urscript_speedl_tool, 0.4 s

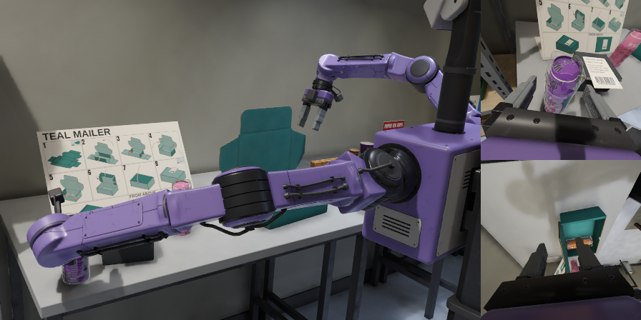R 251 296 1582, -28 93 -24, 65 0 -76, 56. L -334 456 924, -16 44 88, 98 0 18, 91. Base. Camera 1347, 1 26 96, 100 -5 0

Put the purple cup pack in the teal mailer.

speedl(in_tool([0.000, 0.000, 0.000, 0.00, 0.00, 0.00]), a=5) # right
rq_move(103) # right
speedl(in_tool([-0.003, 0.000, 0.022, -0.01, 0.00, 0.00]), a=5) # left
rq_move(24) # left
set_base([0.000, 0.000, 0.000])
